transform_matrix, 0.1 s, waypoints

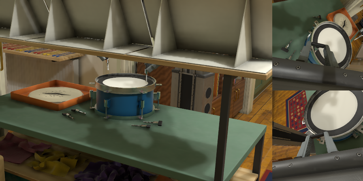R 443 -136 1041, -28 66 -69, 96 13 -26, 35. L 505 165 1050, 40 -64 -66, -65 -70 29, 35. Base. Camera 1733 1101 1386, -75 -61 -27, -64 77 3
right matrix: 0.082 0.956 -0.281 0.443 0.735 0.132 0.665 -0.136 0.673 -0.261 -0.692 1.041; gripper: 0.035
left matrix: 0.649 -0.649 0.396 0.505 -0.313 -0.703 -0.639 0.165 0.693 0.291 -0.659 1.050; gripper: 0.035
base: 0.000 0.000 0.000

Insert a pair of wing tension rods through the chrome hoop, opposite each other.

right matrix: -0.299 0.883 -0.363 0.423 0.570 0.470 0.674 -0.137 0.766 -0.005 -0.643 1.035; gripper: 0.000
left matrix: 0.344 -0.847 0.406 0.514 -0.539 -0.532 -0.653 0.158 0.769 0.006 -0.639 1.034; gripper: 0.000
